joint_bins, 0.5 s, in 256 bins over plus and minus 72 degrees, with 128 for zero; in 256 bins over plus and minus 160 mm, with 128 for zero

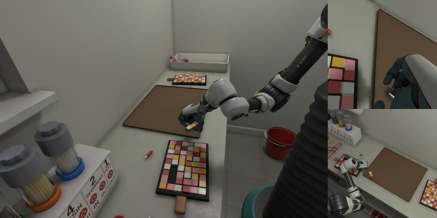R joints 10 18 102 -18 -98 69, 427 -421 63, 2 0 -100, 28 -96 0, 17, tips 17 25 106, 17 69 107, 7 44 74, -10 40 66, -22 39 59. Torso joints 364. Base. Camera 814 -2 526, -45 -72 -53, -82 57 -7

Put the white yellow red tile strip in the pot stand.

114 147 131 145 123 153 44 128 128 128 128 128 128 128 128 128 128 128 128 128 128 128 128 128 128 128
